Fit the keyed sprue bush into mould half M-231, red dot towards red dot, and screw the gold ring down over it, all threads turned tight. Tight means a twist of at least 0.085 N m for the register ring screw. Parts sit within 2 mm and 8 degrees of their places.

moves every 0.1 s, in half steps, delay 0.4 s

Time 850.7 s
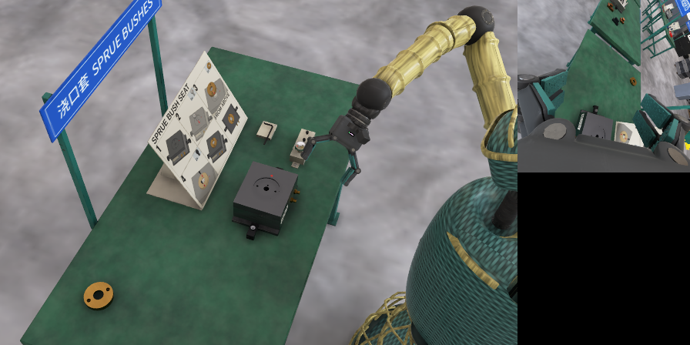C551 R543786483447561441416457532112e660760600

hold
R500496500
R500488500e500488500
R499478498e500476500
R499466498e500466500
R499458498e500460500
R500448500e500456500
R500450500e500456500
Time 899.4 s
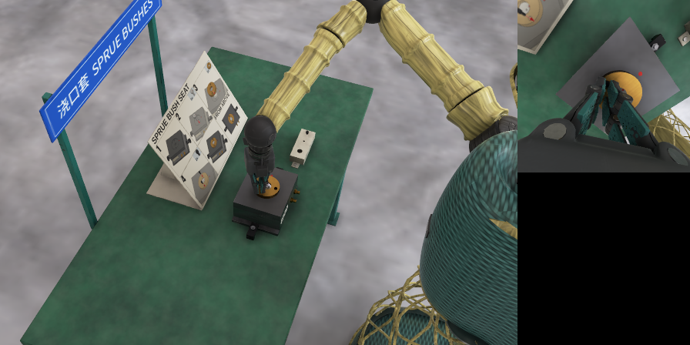C551 R503841513500600500599500517008e580735591

hold
hold
hold
hold
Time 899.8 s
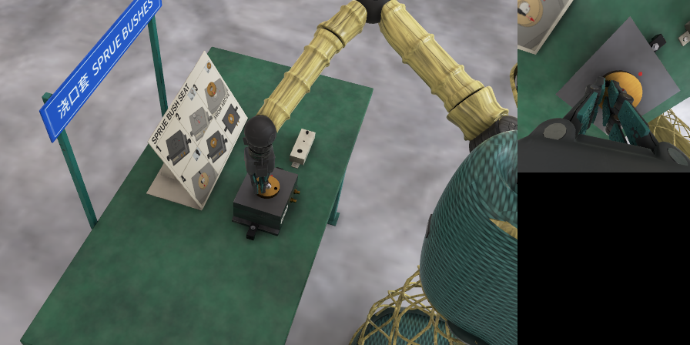C551 R503841513500600500599500517015e580735591

R502490499
R503476501
R510458513
R522450531500500500504
R540466558e567494545
R552490581500500500506e582510557
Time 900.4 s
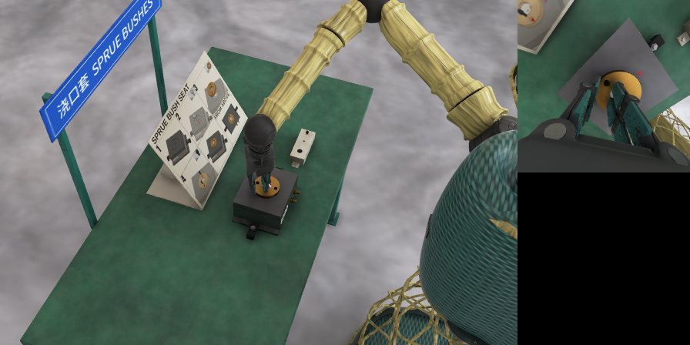C551 R503839513500600500599500517024e581734591

R558502591e591516559
R559504593500500500503e596516556
R560504590e596520552
R559504588502500499503e595526547
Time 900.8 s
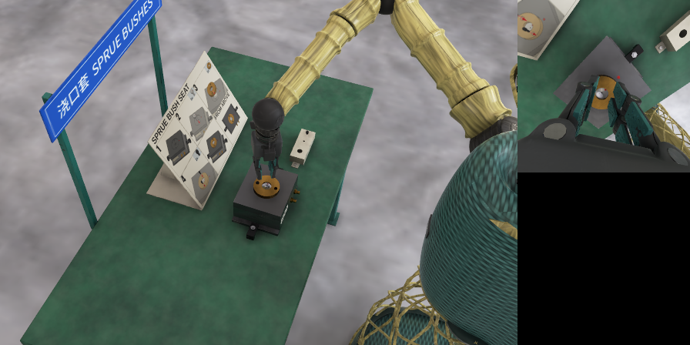C551 R511832525499600500599501517031e595732600

R558506591
R558506591501500497503
R560504590
R560506590
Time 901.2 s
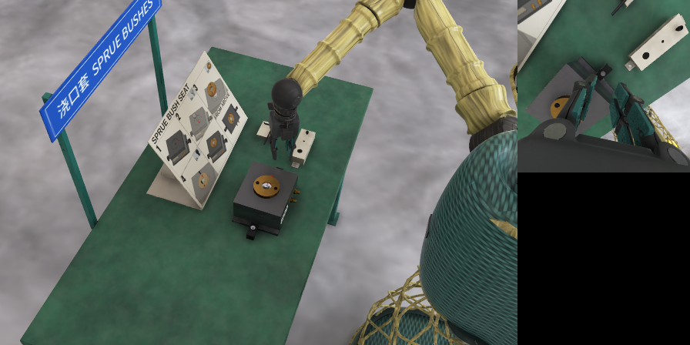C551 R524832545499600500599501517037e617737612

R556518588502500499503
R551532582502500499504
R539554561e559550515
R523566537e528538509
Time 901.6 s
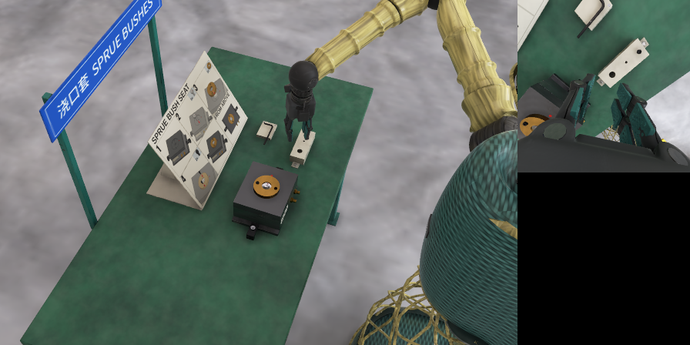C551 R537834565500600499599501517040e639744620

R510556517
R502536503
R501516497
hold
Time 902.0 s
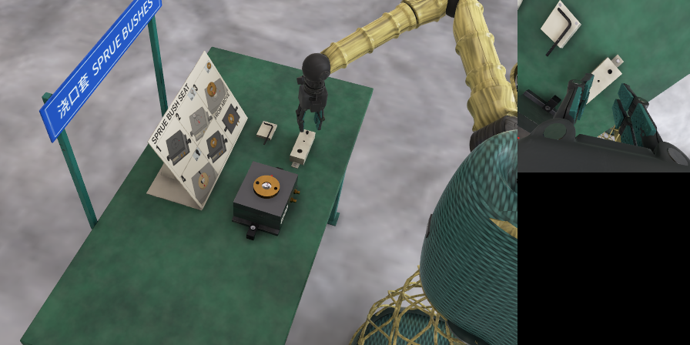C551 R546845579500600499599500517044e652753623

hold
hold
hold
hold
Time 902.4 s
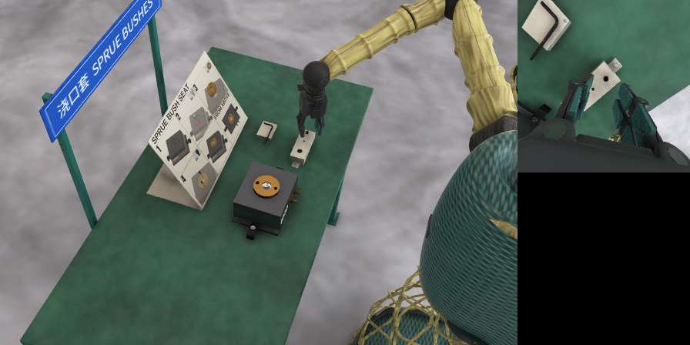C551 R546850580500600500599500517044e652754623

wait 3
R500506500500500500486
R499516498500500500474
R499524498
R497528499
R499520498
R502510499
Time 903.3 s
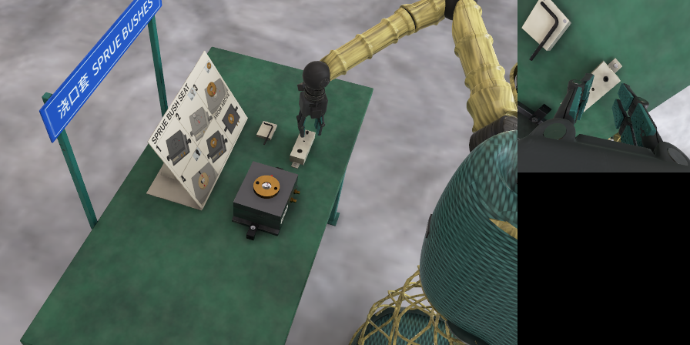C551 R546851580500600500599500517032e651755623

hold
R499500498
R499500498501500502482
hold
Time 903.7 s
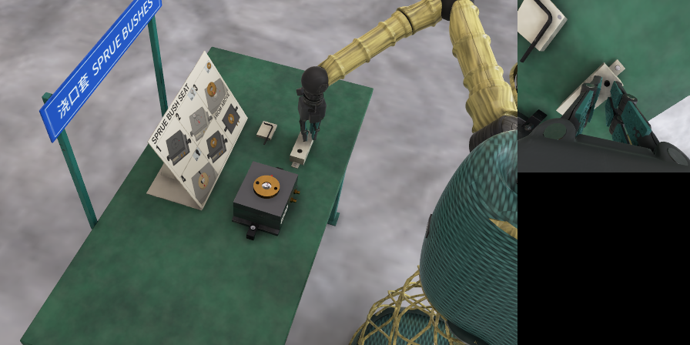C551 R546856580500600500599500517018e649755623

hold
hold
hold
hold
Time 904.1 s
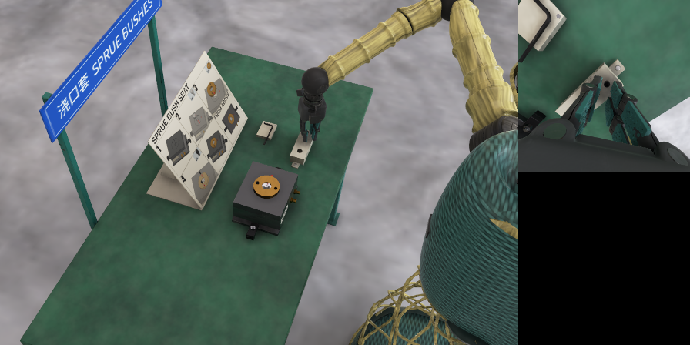C551 R546856580500600500599500517009e650755623

R501486497
R499472498
R498450497
R497430490
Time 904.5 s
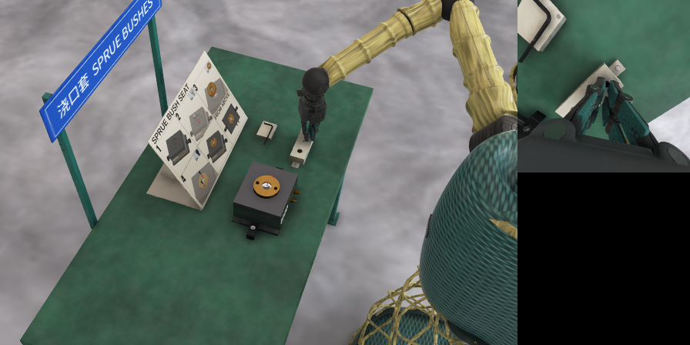C551 R546856580499600500599500517008e650755623

R491416471
R481414451
R470432425
R462458409e424458483
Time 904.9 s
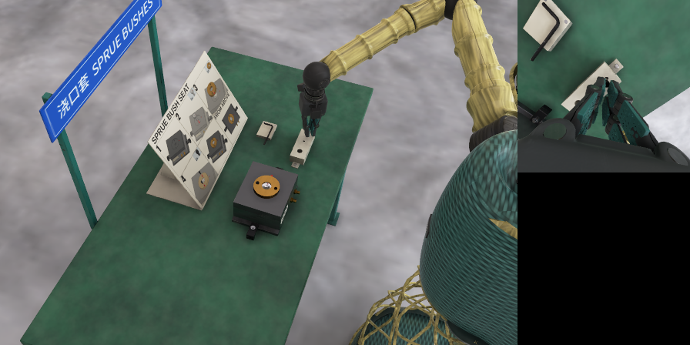C551 R545846579499600500599501517008e652753623

R458478400
R458492397
R459496395
R459496395
